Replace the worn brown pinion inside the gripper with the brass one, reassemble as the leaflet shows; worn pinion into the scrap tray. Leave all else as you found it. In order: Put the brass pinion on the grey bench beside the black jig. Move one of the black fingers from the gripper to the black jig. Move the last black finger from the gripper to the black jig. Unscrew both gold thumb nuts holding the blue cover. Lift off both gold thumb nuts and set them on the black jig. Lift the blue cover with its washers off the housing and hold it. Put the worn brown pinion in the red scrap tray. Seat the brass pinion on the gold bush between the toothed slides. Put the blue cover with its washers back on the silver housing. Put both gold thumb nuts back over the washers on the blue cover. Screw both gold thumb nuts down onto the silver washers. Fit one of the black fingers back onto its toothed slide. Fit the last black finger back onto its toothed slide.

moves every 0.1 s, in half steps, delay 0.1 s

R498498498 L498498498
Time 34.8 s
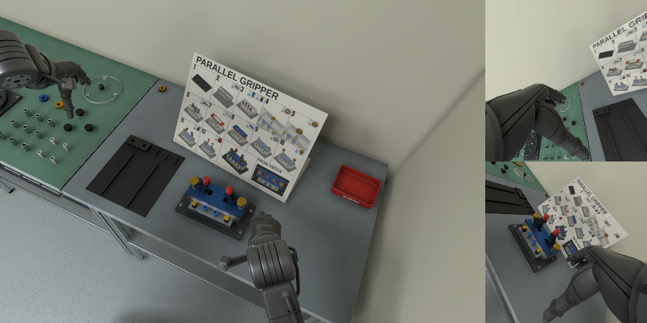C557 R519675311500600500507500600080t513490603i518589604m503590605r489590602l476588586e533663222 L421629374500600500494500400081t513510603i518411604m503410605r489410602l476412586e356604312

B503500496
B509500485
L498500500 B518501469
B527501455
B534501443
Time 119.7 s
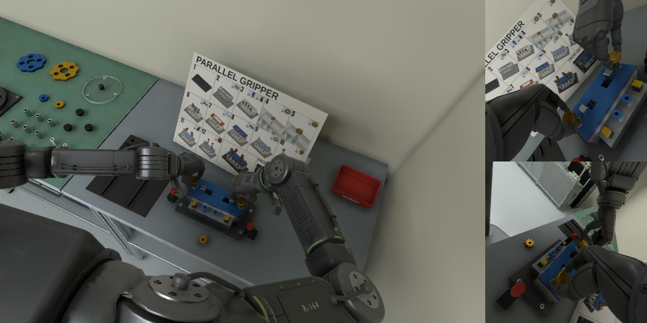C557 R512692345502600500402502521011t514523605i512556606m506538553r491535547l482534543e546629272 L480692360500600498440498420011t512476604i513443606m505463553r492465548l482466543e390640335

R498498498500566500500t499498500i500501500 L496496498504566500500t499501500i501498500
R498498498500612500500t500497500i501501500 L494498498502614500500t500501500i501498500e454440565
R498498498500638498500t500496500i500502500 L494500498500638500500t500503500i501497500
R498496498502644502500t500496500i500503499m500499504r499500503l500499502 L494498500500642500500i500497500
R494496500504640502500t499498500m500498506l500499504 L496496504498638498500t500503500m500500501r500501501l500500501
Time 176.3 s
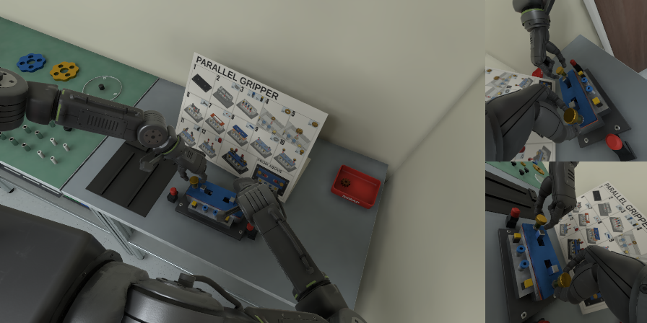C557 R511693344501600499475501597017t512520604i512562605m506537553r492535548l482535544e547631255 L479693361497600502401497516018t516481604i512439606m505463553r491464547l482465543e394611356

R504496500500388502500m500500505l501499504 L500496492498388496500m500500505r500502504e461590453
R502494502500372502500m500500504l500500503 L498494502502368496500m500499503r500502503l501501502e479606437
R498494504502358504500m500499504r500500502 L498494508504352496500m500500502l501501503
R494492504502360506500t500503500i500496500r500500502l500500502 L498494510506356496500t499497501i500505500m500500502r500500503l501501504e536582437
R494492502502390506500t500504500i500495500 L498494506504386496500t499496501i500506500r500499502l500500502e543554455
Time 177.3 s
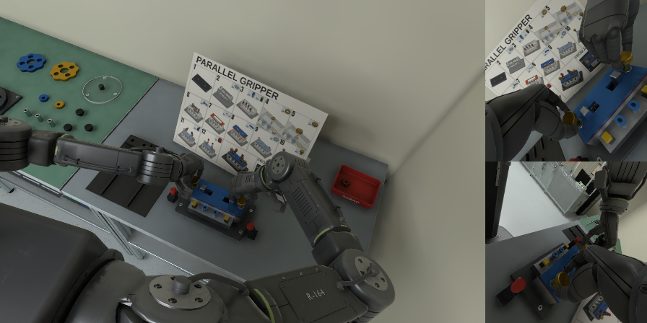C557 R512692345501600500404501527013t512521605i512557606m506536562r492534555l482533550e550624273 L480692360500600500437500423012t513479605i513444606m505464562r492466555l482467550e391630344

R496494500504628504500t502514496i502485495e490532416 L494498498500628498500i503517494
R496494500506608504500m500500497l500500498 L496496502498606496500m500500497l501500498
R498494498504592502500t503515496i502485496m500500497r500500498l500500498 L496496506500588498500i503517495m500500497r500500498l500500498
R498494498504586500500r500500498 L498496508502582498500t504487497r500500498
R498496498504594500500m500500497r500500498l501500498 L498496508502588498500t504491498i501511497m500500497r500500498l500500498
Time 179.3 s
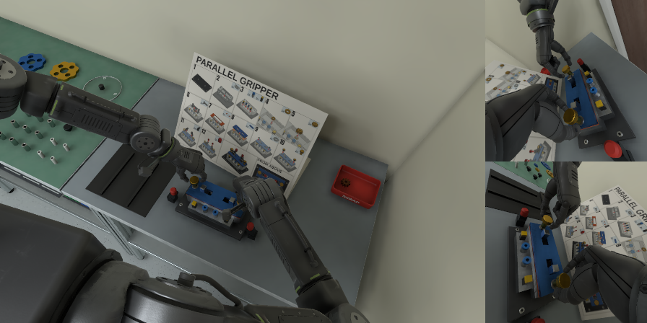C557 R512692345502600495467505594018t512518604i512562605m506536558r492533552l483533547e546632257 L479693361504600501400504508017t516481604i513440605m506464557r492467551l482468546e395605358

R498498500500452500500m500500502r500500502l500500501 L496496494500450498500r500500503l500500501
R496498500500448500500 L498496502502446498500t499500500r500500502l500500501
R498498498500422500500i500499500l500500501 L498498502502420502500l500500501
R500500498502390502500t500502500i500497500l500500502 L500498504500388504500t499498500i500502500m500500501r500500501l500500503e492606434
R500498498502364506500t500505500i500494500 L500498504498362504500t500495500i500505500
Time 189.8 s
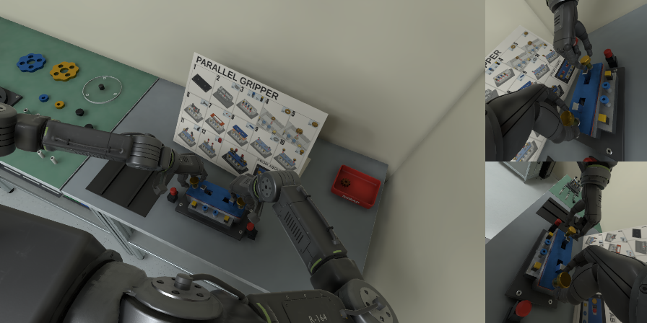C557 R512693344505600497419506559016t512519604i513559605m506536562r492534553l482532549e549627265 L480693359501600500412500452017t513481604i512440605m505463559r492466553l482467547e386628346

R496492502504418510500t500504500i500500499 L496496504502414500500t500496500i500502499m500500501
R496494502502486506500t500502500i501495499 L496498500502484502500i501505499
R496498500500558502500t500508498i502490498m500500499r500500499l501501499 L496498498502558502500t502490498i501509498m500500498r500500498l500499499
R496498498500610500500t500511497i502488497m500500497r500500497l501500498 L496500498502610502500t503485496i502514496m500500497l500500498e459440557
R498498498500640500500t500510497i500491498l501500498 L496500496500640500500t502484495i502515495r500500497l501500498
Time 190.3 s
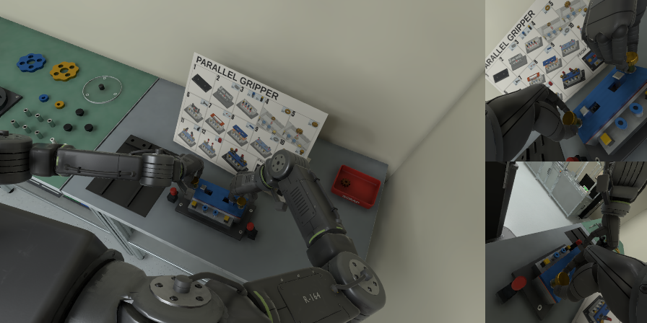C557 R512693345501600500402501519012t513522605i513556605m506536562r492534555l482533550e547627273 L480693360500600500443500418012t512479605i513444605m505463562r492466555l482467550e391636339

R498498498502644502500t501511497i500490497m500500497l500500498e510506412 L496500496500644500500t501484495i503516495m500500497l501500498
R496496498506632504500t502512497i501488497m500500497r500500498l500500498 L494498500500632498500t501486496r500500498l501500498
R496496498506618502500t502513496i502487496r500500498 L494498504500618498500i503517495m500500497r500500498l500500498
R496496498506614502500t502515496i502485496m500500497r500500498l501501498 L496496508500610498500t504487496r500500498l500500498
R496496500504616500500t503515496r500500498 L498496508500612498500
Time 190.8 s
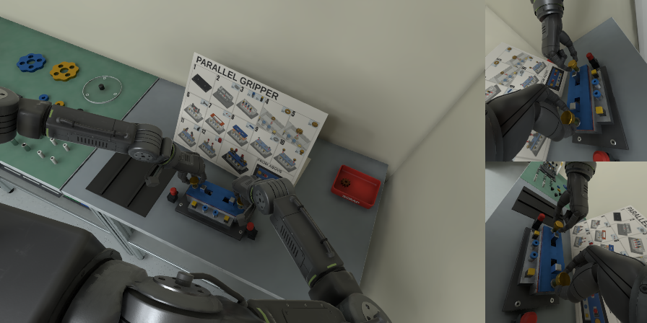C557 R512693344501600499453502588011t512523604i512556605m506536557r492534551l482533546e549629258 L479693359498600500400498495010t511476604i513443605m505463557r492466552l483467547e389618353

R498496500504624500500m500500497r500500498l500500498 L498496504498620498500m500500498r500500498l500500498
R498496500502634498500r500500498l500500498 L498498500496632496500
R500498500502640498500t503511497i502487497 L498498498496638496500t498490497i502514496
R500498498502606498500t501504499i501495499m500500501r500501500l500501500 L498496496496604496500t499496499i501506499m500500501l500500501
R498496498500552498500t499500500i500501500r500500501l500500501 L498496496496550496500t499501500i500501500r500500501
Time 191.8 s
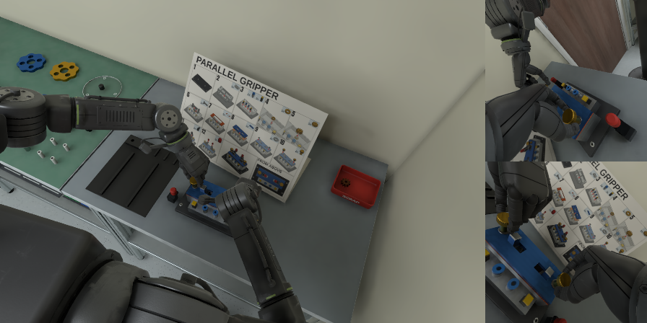C557 R512693345500600497523503597014t512521605i512559606m506536555r492534550l482534545e532644252 L479693361500600501421500561014t515478604i513440606m505463556r492467550l482467545e400619351

R502496498496394502500m500500503r500500502l500500501 L496494492496394492500e446476517
R502496498498400502500m500500505 L498494490496400492500e452510497
R502496498500402502500t501500500i500499500m500500505l500500503 L500494488496404492500
R502496498502392502500m499500504r500500502l500500503 L502494492498392496500
R500498498502374504500t501502500i500497500m499500503r499500504l500499504 L502494500500372498500t497501501m500500507r500500505l500500504
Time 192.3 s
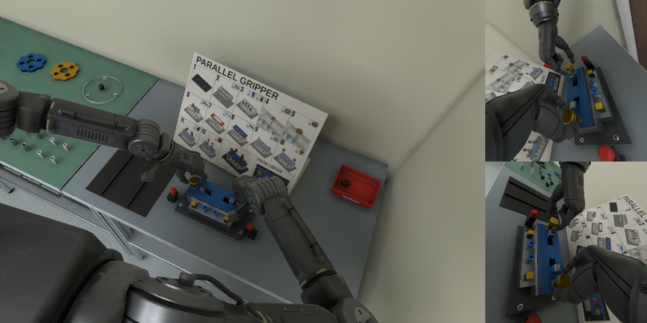C557 R512693344503600495453506588018t512518605i512561606m506536559r492534551l482533546e547630259 L479693360501600500400501493016t516480604i513439605m505463556r492467550l482467545e388618353

R500496498504356506500t500505500i500493500 L502494506502354500500t497497501i500503501l500500505
R498496498504348512500t500505500 L500496508500344502500m500500505e550596415
R494498496502376512500t500505500i501490499m500501501 L496496506500372502500t499495500i500504500e558566435
R492500490500420510500t500504500i502489499 L496496500502418500500t500499500i500507500
Rt500503499i501494498 Lt501498499
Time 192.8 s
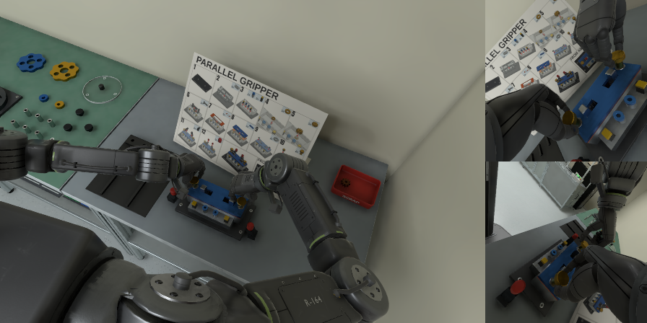C557 R512693345502600500402502518012t512522605i512557606m505536562r491533555l482533550e547627273 L480693360501600499443499418014t512479605i513442606m505464562r492467555l482467550e390637339

R496496498t501509497i502489497m500500499r500500499l500500499 L496498498t501496499i500502500
Rt501514496i502487496m500500497r500500497l501500498 Lt501490498i501507498m500500499l500500499
Rt501510498i501491498 Lt502485497i502513496m500500497r500500498l500500498
Rt501508498i501492498m500500497l501501498 Lt502482495i502516494l501500498
Rm500500497r500500498l501500498 Lm500500497r500500497l501500498
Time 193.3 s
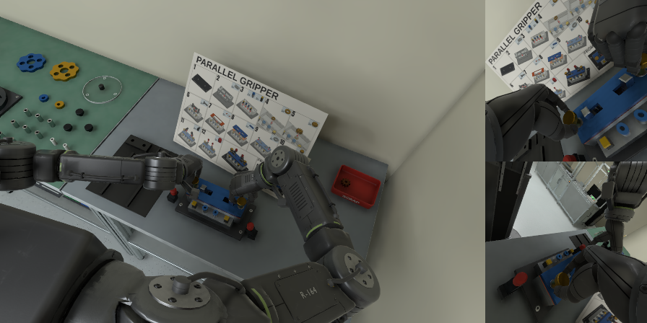C557 R512693345500600500400500502012t513522605i513555606m505537560r491533553l482533548e546627277 L480693360501600500457501410011t512478605i513444606m505463561r492467555l482467549e393639336

R498498498500514500500r500500498l500500498 L496498498500514500500m500500497l501500498
R498498498500558498500t500509498m500500497r500500498l500500498 L496498498500558502500r500500498
R498498498500604498500e528490427 L496500498500604502500m500500497r500500498l500500498e453446555
R498498498500638498500m500500498r500501499l500501499 L498500498500636500500
R498498498502648500500t501511497i501489497m500501498r500501499l500501499 L496500496500646498500t500484495m500500498r500500498l500500498
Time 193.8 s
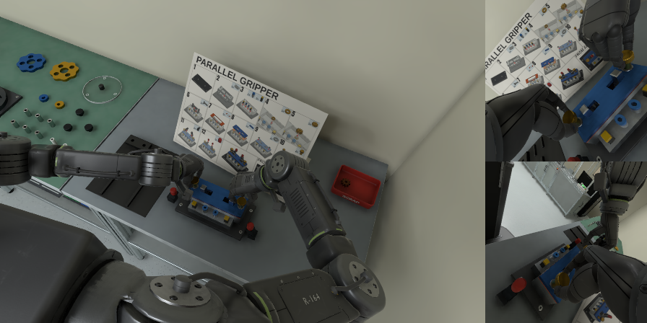C557 R512693345501600499403501525012t512522604i513555606m505537556r491533550l482533546e547627272 L479693360499600500437500422010t513477605i512444605m505463557r492467551l483467546e390636339

R496498498504638504500t502512497i501487497r500501498l500501498 L496498498498638498500i503516495m500500498r500500498
R496496498506624504500t502513497i502486496m500501498 L496498502498624498500t502486496l500499498
R496496498506614504500t502514496i502484495 L498498506500612498500
R496496498506616500500t503516496i503483495r500501499l500501499 L498498506500612498500m500499499r499499499
R498498498504620500500 L498496502500616496500
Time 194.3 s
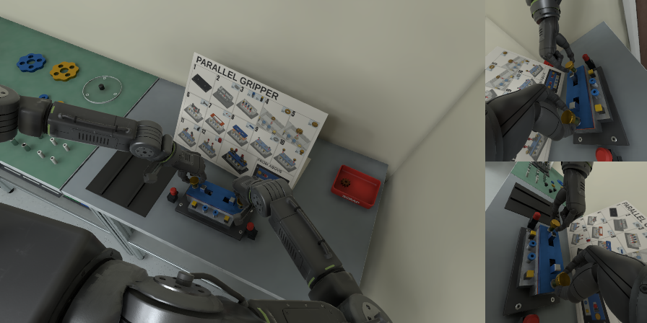C557 R512693345500600498460502591012t511522604i512555606m505538553r492534548l482534544e549629257 L479693360498600500400498502010t511475604i513443605m505463554r492467549l482466544e390617353

R498498500504632498500r500501499 L498498500498628496500
R498498500502644498500r500501499 L498498498496642496500
R498498498502626498500t502508498i501491498 L498498496496624496500t499493498i501509498
R498498498500578498500t500501500i499500500r500500501 L498496496494576496500t500501500i500501500
R498498498498508498500t500499500i500501500r500499501 L498498496496506496500t500501500i500499500e508498498
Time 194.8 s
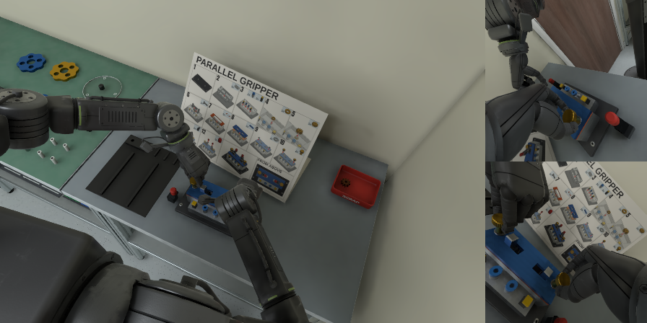C557 R512693345499600500542501591011t511523604i513556606m505538553r492536547l481535543e529647252 L479693360499600502435498576010t514475604i513442605m505462553r491466548l482466544e406619349

R498498498494436500500t500499500i500502500 L498498498496436498500t500502500i500499500
R498498498494394500500t501498500i500502500 L496498498498392498500t500502500i501498500
R498496498494380500500t500498500i500503500 L496496496496378496500t500503500i501498500e391490527
R500496498496382502500t501496499i500504499m500499503r500500502l500500502 L496496496498380494500
R500496498496388502500t501498500i500502499m500500505r500499504l501498504 L496496494496388492500i500499500e436478518
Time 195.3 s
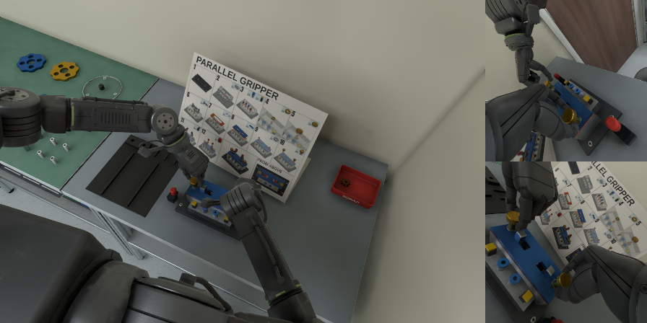C557 R511693345501600496513503599016t511520605i513559606m505538553r492535548l481535543e536641253 L479693361500600501415499553015t514479604i513439606m505462553r491466548l482466544e398619351

R502496498498392502500m500500505r500499503l501497504 L498496490496394492500e446506501
R502496498500396502500t501500500m500500505r500498503l501499504 L500494488496398492500
R502496498502388502500m500499504r500499503 L502494490498388494500t500502500i500501500m500501502r500500501l500500501
R502496498502372504500t501501500m500499504r500500504l500500503 L502494498500370498500t499500500i499501500m500501506r500500503l500501503
R502496500504358506500t500505500i500495500 L502494504502354500500t499495500i499505500m500501509r500500507l500501506
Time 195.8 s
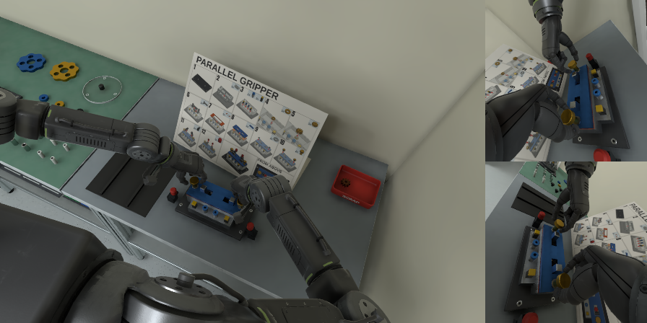C557 R512693344504600495442506581019t512518604i513561605m505537560r492533553l482533548e549628261 L479693359501600500402501482017t514480604i513438606m505463553r491466548l482466544e386622351

R498496498504348512500 L500494508502344500500t499495500i499505500e548594415
R494496496504378512500t500504500i501494500 L498494506502372500500t499496500i500506500
R492500492502428510500t500504500i501493500 L496494500502426500500t500501500i501506500
R494496496502502504500t500499500i500494500 L496496496502500500500t501495499i501504499
R496498496500570500500i500494500 L496498496502570500500t502489497i501509497m500500498r500500499l501500499
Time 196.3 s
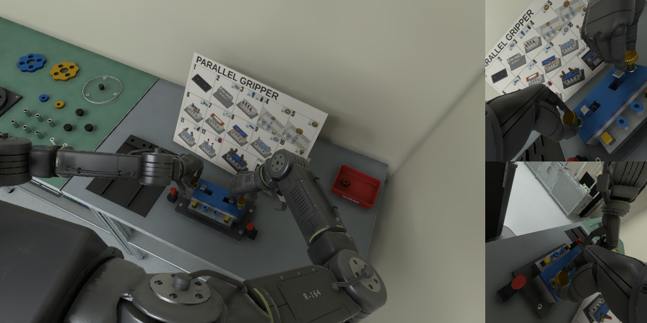C557 R512693345501600501401501511013t512522605i512558606m505536562r492533556l482533550e547626275 L480693360501600499450500414013t512480605i513444606m506464562r491466555l482467550e391638337

R496498498500618500500t501505499i501494499 L496500498502618500500t502484496i502515495m500500497r500500497l501500498e458434565
R498498498500644500500t502513497i502490497m500500498r500500498l500500498 L496498496500644500500i502516495
R498496498502646502500t503518495i503485495m500500497l501500498e506510416 L496498496500644500500i503517495m500500497l501500498
R496496498504634504500t503516496i502485495r500500497 L496498500498632498500i503516495m500500497r500500498l500500498
R494494498506624504500m500500497l501500498 L496496504500620498500r500500498e539424545
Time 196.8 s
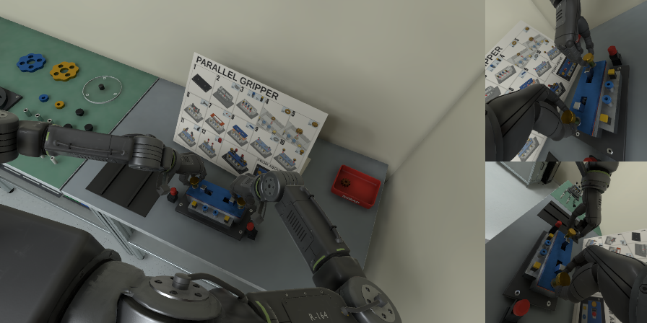C557 R512693344502600498429503571011t512523604i513556606m505537561r492533554l482533549e550626263 L479693359498600500406499466010t511476604i512443606m506464559r491466553l482467548e387626348

R496494498506622502500m500500497r500500498 L496496506500616498500m500500497r500500498l500500498
R496494500506626500500r500500498l500500498 L498496504500620498500
R498496500504634498500t504514496m500500497r500500498l500500498 L498496500498632496500m500500497r500500498l500499498
R498496502504644498500 L498498498496644496500
R500496500502630498500t502508498i501491498m500500499 L498496496494626496500t499493498i501510498m500500499l500500499
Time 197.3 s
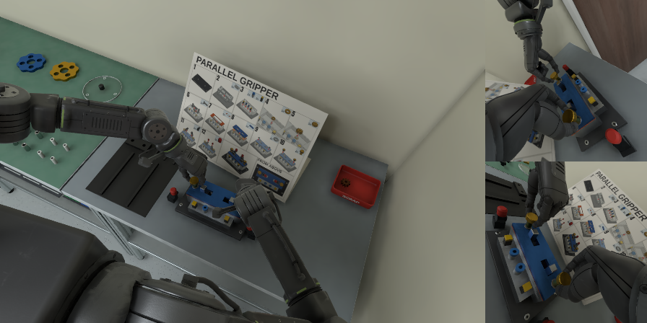C557 R512693344499600499505501600010t511524604i513557606m505537557r492533551l483533546e539639252 L479693360497600502411497546010t514476604i513443605m506463555r492466550l482467545e396619352

R498494498502584498500t500501500i500499500m500500502r500500501l500500501 L498496496494580496500t499500500i500501500m500500501r500500501l500501501
R498496498500516498500t500499500i500501500m500500502 L498496496496512496500t499501500i501500500e516498498
R498496500496444498500t500499500i500502500 L498498496496442496500t500502500i501499500
R498496498494396500500t500498500i500502500 L496498496498396496500t500502500i501499500m500500501
R498496498494380500500t500498500i500503500 L496498496496380496500t500503500i500498500e391490527
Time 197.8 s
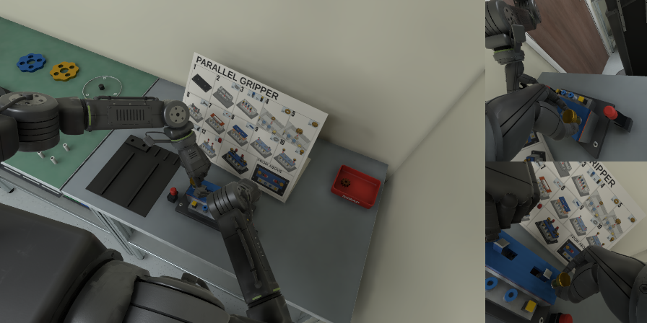C557 R512693345499600499546501589013t510521605i512558606m506537557r492533551l482533546e526648252 L480693361500600500438500578013t514477605i513441606m506463555r492466550l482467545e407620349

R500496498496380502500t500497500i500503500 L496496496496380494500
R502496498498388502500m500500501r500500501l500500501 L496494494496386494500i499499499e434478518
R504496498498392502500t501498500m500500503r500500502 L498494490496390494500
R502494498500394502500t502499500i500499500m500500504r500501503l500500501 L500494490498394492500e451544477
R502496498500386502500l500500501 L502494490498386494500
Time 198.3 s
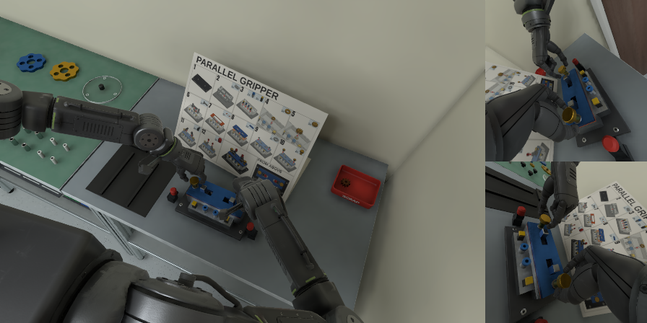C557 R511693344503600495469505595018t511518605i513562606m506537559r492533553l482533547e545633257 L479694361500600501401500510016t514480604i513438605m506463555r492466550l482467545e390617353

R502496500502372504500t501501500i500497499m500500502r499501502l500500503 L502494498500370496500t499500500i500499500m500500504r500500503l501500503
R502496500504358508500t500505500i500492499 L502492504500354498500t499495500i500504500m500500507r500500505l501500505
R498496500504348512500t500505500i501492500r500500501 L500494508502342500500i500504500r500500505e548596411
R494496496504372512500t500505500i501493500 L498494506502368500500
R492498490502416510500t500504500i501491499 L496494500502414500500t499500500i500504501
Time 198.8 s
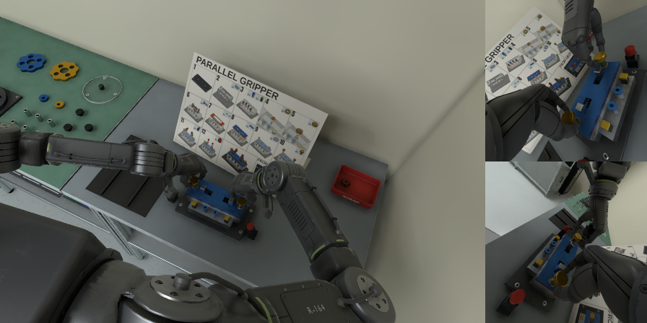C557 R513692346504600499408504538015t512522605i511561606m506536562r491534555l482533550e548627270 L480693360500600499427500432013t513478605i513441605m506464561r492467555l482467549e388635341

Rt500499500i501491499 Lt501499499
R496496494500484502500t501504499i501494499 Li500505500
Rt503511497i502491497m500500499r500500498l500500498 Lt501497499i500503499
Rt503515496i502488496m500500497l501500498 Lt501491498i501509497m500500499r500500499l500500499
Rt502515496i502487496r500500497 Lt501486497i502514496m500500497r500500497l500500498
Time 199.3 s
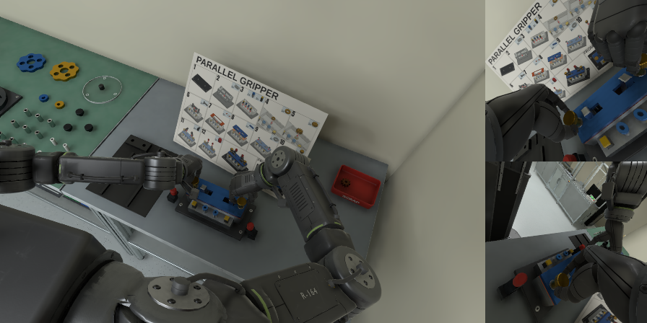C557 R512692345500600500400500502012t512521605i513555606m506536561r492534555l482533549e546627277 L480693360501600500457500410013t513479604i512444606m506464562r492466556l482467550e393639335

R496498498t501510498i501491498m500500497l501500498 Lt501483495i502516495
Rt501508498i501493498m500500497r500500498 Lm500500497l501500498
R496498498500512498500r500500498l500500498 L496500498500510500500m500500497r500500498l501500498
R496500498500554498500m500500497r500500498l500500498 L498500498500552500500t502485496r500500498
R498500498500600498500r500500498 L498500498500600500500m500500497r500500498l500500498e453452553
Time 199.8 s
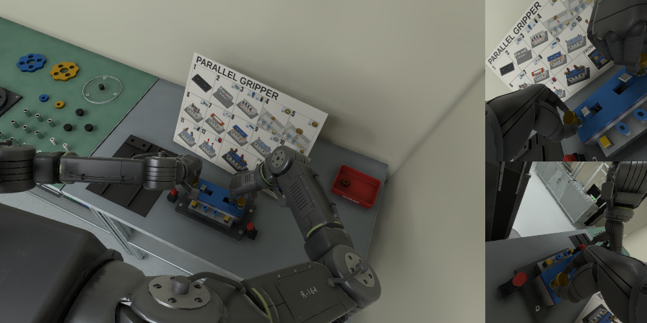C557 R512692345500600500400500503012t512521605i513555605m506537557r492534552l483533547e546627277 L479693360500600500456500410011t512477604i512445605m506463558r492467552l483467547e393639335

R498500498500634500500t502510498m500501498r500501498 L498500496500634500500
R498498498502646502500t503512497i501490497l500501499 L496500496500648500500m500500497r500500498l500500498
R498498498504640504500t503513497i501488497m500501499r499501498l500501499 L496500496500640498500
R496496498506628504500t503514496i502486496m500500499l500501498 L496500500500626498500
R494496498506618502500t503515496i502485496m500500499r500501498 L496498504500616498500i503517495m500499499r500499498l500499499
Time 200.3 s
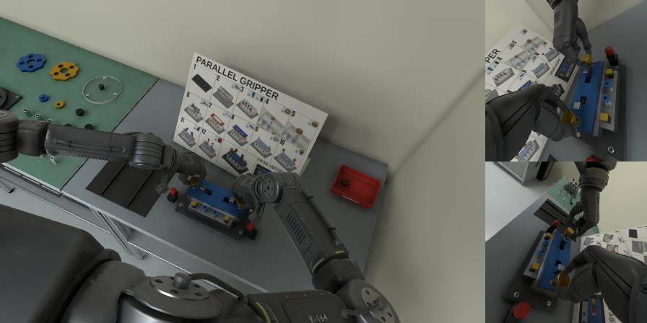C557 R512693345502600498432503574011t511522604i512556605m506538554r492535549l482534545e550626262 L479693360498600500405498469010t511476604i512443605m506463554r492467550l482467545e387626348

R496496498504618500500t503516496i502484496l500501499 L496498504500614498500
R496496498504622500500r500501499l500501499e409594456 L498498502498618498500
R498498500504632500500t505515496i503484495m500500499 L498498500498630496500
R498498500504644498500 L498500498496642496500
R498498498502626498500t502507498i501491498 L498498496496624496500t499493498i501509498
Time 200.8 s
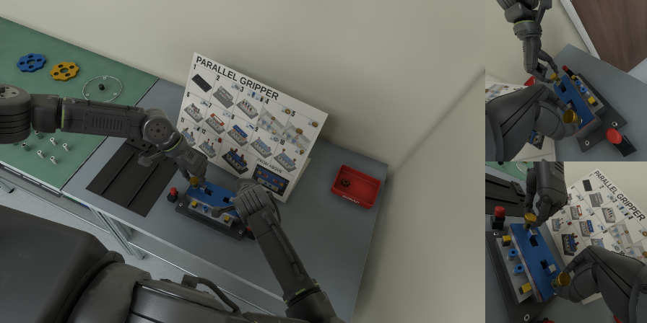C557 R512693345499600499515501599011t510523604i513556606m506538553r492536547l482535543e533644251 L479693360498600502417497555010t514476604i512443605m506462553r492466548l482466544e401620350

R498498498500580498500t500501500i499500500m500500501 L498498496496576496500t499500500i500501500
R498498498498508498500t500499500i499501500 L496500496496506498500t499501500i500499500e510498498
R496498500494436500500t500499500i500502500 L496500498498436498500t500502500i501499500
R498498498494392500500t501498500i500502500e610426507 L496498498498392498500t500502500i501498500
R498498498494378500500t500498500i500503500 L496496496498376496500t500503500i500498500
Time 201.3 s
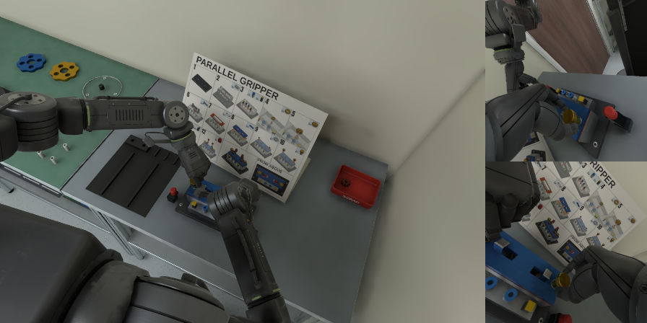C557 R512693345499600499544501590014t510521604i512558606m506538553r492536547l482535543e526648252 L479693361500600501437500577013t514477604i512441606m506462553r492466548l482466544e407620349

R500496498494380502500t501496500i500504500m500499503r500499503l500500502 L496496496496376494500
R502496498496384502500t502497500i501502500m500499506l500499503 L498496494496384494500e434486512
R504496498498388502500t502499500m500499506r500498506l501497504 L498494490496390492500i500500499
R504494498500390502500i500499499m499500505l501498504 L502494488498392492500
R502496498502380504500r500500503l500500503 L502494490500380494500
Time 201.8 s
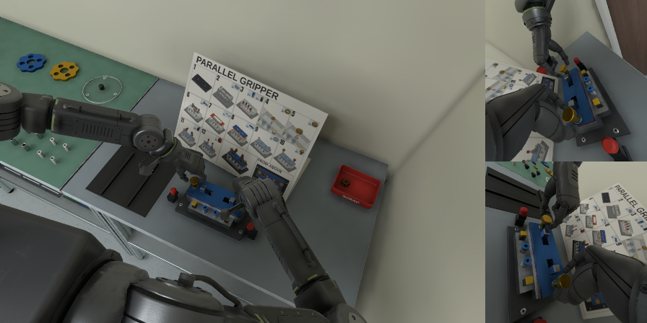C557 R511693344503600495466506594019t512518604i513562606m506536559r492535551l482534546e546632257 L479694361499600501400499507017t514480604i512438606m506462553r492466548l482466544e390618353

R500494498504364506500t501502500i500496500m500500502r500500503l500500503 L502494498500362496500t499499500i500502500m499501509r500500508l500501506
R500494500504352508500t501505500i500495500 L502492504502348498500t499496500i500504500
R498496498504352512500m500500501 L500492508502346500500l500501505e552590415
R494498496504392512500t500504500i501492500 L496494506502388500500t499497500i500504500e549558441
R492500490502448508500t500504500 L496494500502446500500t500501500i500504500
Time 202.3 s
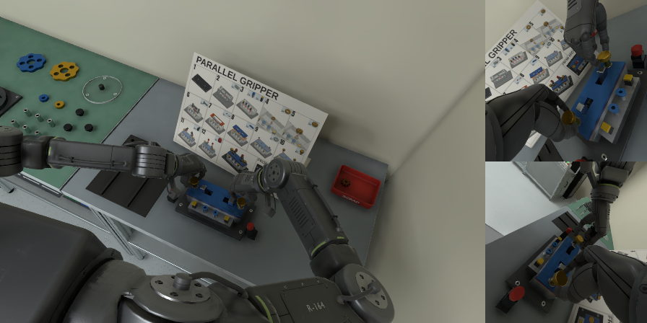C557 R513692346504600499405504532014t513522604i512561606m506536562r492534555l482533550e548626271 L480693360500600499431499427013t513479604i513441605m505464561r492466555l482467549e389636339

R496496496502524504500t500502499i501497499 L496496496502524500500i500504500
R496498498500586500500t500508498i501493498m500500499r500500499l500500499 L496500496502586500500t501499500i500501500e463456545
R496500498500628500500t502514496i502488496m500500497r500500497l501500498 L496500498502628500500t501493499i501505499r500500499
R496498498500646500500t503516496i502486496e516502408 L496500496500646500500t501488497i502511497m500500498r500500497l500500498
R496496498504642502500i502485496m500500497l501500498 L494498498500642498500t501485496i502515496m500500497l501500498
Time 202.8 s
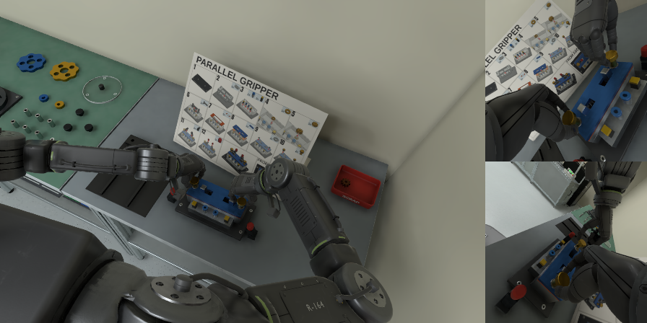C557 R512693345502600499410502543011t512523604i513556605m505536561r492534554l482533549e549627268 L480693360499600500424499435013t513478604i513443605m505464562r492466556l482467550e388634341

R494496498504630504500m500500497r500500498l500500498 L494496502500628498500i502516495
R494496500506622502500r500500498l500500498 L496494510500618498500i502516495m500500497r500500498l501499498
R494496500506624502500t504514496i502485495m500500497r500500498l500500498 L498494510500616498500r500500498
R496496500504628500500 L498494508500622496500m500500497r500500498l500500498
R498496500504638498500t505515496m500500497r500500498l500501498 L498494504498634496500t498488497r500500498l500500498
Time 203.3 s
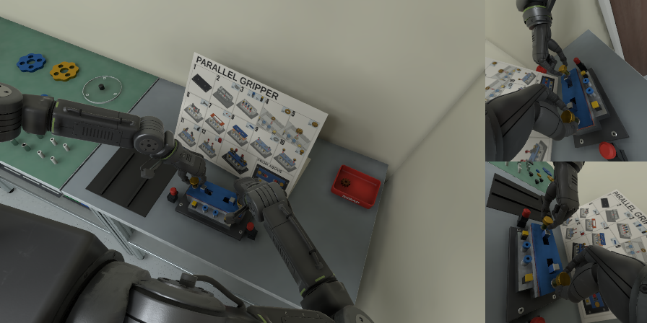C557 R512693344500600499476501597010t511523604i513556605m505536557r492534551l482533546e545633254 L479694360497600501402497519009t515475604i512443605m505463558r492466552l483467547e392618353

R498496500502646498500t505513496i502486496l500500499 L498494502496644496500t496490497i502514496
R498496500502618498500t502506499i501494499m500500499 L500494500494614496500t498496499i501507499l500499500
R498496500502566498500t499500500i500501500m500500502r500500501l500500501 L500494498494564496500t500501500i500501500m500500501r500500501l500500501
R498496500500492498500t499499500m500500502l500500501 L500494498496490496500t500502500i500500499e492498504
R498496500496426500500t500498500i500501500 L500496498498424498500t499503500i500499500
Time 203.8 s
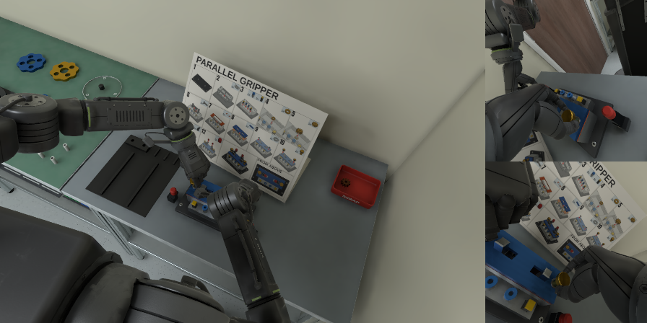C557 R512693345499600499553501585011t510523604i513558606m505536554r492534549l482533545e523650252 L479693360500600501444499583010t517475604i512441606m505464556r492466550l482466546e410620348

R498496500494388500500t501498500i500502500 L498496496498386496500t499503500i500499500
R500496498494378502500t501498500i500503500 L496496496498376496500i500499500
R500496498496380502500t500498500i500502500 L496494494496378494500
R502496498498386502500 L498494492496384494500e436490510
R502496498500390502500t501499500m500500502r500500502l500500501 L500494490496390492500e446520491
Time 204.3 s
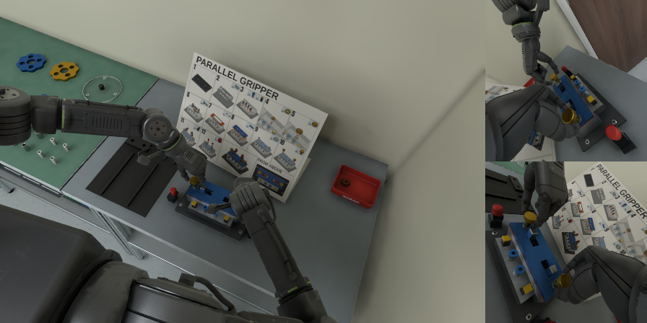C557 R511693345502600495493505600016t511520604i513561606m505536556r492534550l482533546e540638254 L479693361499600501406498534015t517479604i512439605m505463557r492466551l482467546e393619352

R504494498500388502500m500500504l500500503 L502496488498390492500
R502494498502376504500m500500505 L502494494500376494500
R502494500504362506500t501504500i500496500m500500505r500500504l500500503 L502494500502360496500t496498500i501503500m500500506r499500504l500501504
R500494500504352510500t501505500i500494500 L500494506502346498500t496497500i501505500e530600415
R496496498504356512500t501505500 L498494506502350500500i500505500l500500503
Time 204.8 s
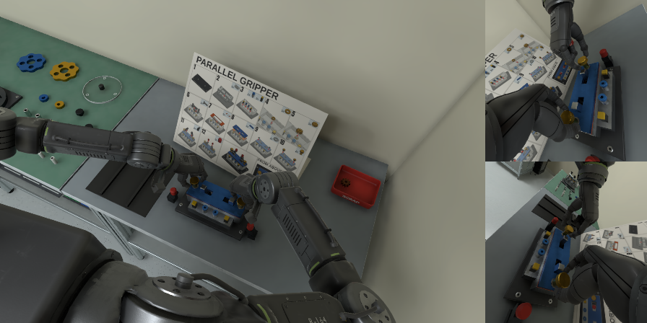C557 R512693345505600497423506563017t512520604i511563606m505536561r492533553l482533549e549627264 L479693359500600499410500457014t516479604i512440605m505464558r492466552l482467547e386629345

R494498494502394510500t501500500i501492499 L496494504502390500500t499499500i500505500
Ri501491499 L494494498502436500500t500496499i500503499
Rt501502499i501497499 Lt501489498i501508498m500500498r500500498l500500498
R496498498500490500500t501510498i501492498m500500499r500500499 Lt502484496i502513496m500500497l501500498
Rt502514497i502490497m500500497r500500497l501500498 Lt502488497i502513496r500500498
